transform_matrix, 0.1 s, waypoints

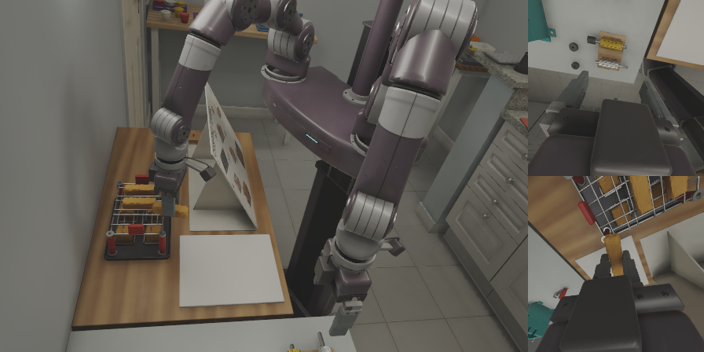R 473 -10 154, -1 0 -100, -62 -78 1, 25. L 344 404 226, -1 0 -100, -40 -92 1, 94. Base. Camera 753 642 822, -51 -61 -61, -83 54 15
right matrix: 0.784 -0.620 -0.008 0.473 -0.620 -0.784 -0.002 -0.010 -0.005 0.006 -1.000 0.154; gripper: 0.025
left matrix: 0.915 -0.403 -0.007 0.344 -0.403 -0.915 -0.003 0.404 -0.005 0.005 -1.000 0.226; gripper: 0.094
base: 0.000 0.000 0.000

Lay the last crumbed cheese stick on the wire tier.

right matrix: 0.904 -0.427 -0.004 0.529 -0.427 -0.904 -0.003 -0.061 -0.003 0.005 -1.000 0.147; gripper: 0.023
left matrix: 0.917 -0.398 -0.006 0.345 -0.398 -0.917 -0.001 0.404 -0.005 0.003 -1.000 0.226
base: 0.001 0.000 0.001
